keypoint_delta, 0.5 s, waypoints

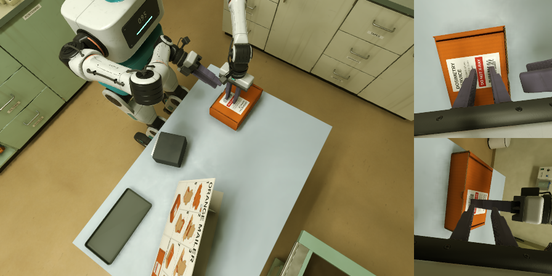R 31 816 556, 80 52 -31, 43 -85 -31, 36. L 97 878 520, -5 100 -8, -82 1 57, 27. Base. Camera 955, -1 93 35, 100 1 0

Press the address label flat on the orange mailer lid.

R501500500499501499499501499 L558434572468497497505497470 B500500500
